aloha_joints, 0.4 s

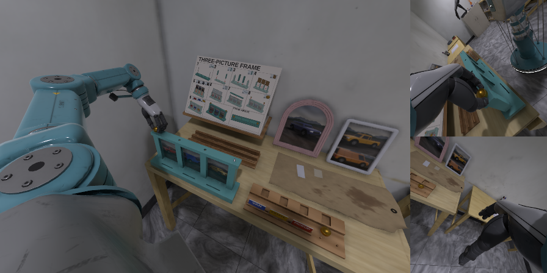R joints 65 90 -48 139 69 -73 53, 395 -334 283, 0 0 -100, 100 0 0, 96, tips 15 -12 123, 21 106 124, 4 106 125. L joints 96 90 -101 54 133 -92 -111, 314 626 193, 1 0 -100, -32 95 -1, 21, tips 16 -29 124, 21 -65 125, 4 -64 124. Torso joints 318. Base. Head 51 39. Camera 118 66 606, 49 60 -63, 77 -64 0
[1.672, 1.574, -1.768, 0.943, 2.315, -1.611, -1.933, 0.22, 0.016, -0.029, 0.124, 0.021, -0.065, 0.125, 0.004, -0.064, 0.124, 1.129, 1.565, -0.839, 2.430, 1.198, -1.273, 0.919, 1.00, 0.015, -0.012, 0.123, 0.021, 0.106, 0.124, 0.004, 0.106, 0.125, 0.318, 0.000, 0.000, 0.000, 0.883, 0.688]

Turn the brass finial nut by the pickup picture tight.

[1.725, 1.291, -1.919, 0.664, 2.124, -1.964, -2.645, 0.06, 0.014, -0.037, 0.122, 0.021, -0.058, 0.123, 0.004, -0.063, 0.123, 1.129, 1.568, -0.840, 2.431, 1.199, -1.270, 0.918, 1.00, 0.015, -0.012, 0.123, 0.021, 0.106, 0.124, 0.004, 0.106, 0.125, 0.318, 0.000, 0.000, 0.000, 0.882, 0.688]
